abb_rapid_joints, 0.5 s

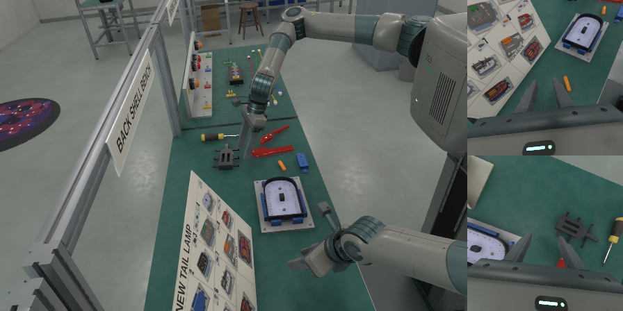R joints 92 44 -110 109 -112 61 59, 651 -220 959, 32 8 -94, 22 -98 0, 71. L joints 105 69 -130 122 -102 28 2, 549 289 974, 36 -47 -81, -79 -61 0, 40. Torso joints 795. Base. Camera 671 804 1705, 2 -80 -60, -99 5 -10
T_ROB_R: MoveAbsJ [92.4,44.0,-110.4,108.6,-112.0,60.5,59.5], vmax, fine, tool0;
T_ROB_R: g_MoveTo 70.6;
T_ROB_L: MoveAbsJ [104.6,69.2,-130.5,122.0,-102.0,28.4,2.4], vmax, fine, tool0;
T_ROB_L: g_MoveTo 39.7;
Set_torso [794.8];
Set_base [0.0,0.0,0.0];

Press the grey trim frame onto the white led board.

T_ROB_R: MoveAbsJ [89.5,51.2,-110.2,96.1,-91.4,43.1,-1.8], vmax, fine, tool0;
T_ROB_L: MoveAbsJ [104.0,69.0,-130.4,121.7,-102.7,28.0,2.7], vmax, fine, tool0;
Set_torso [799.1];
Set_base [0.1,0.0,0.0];
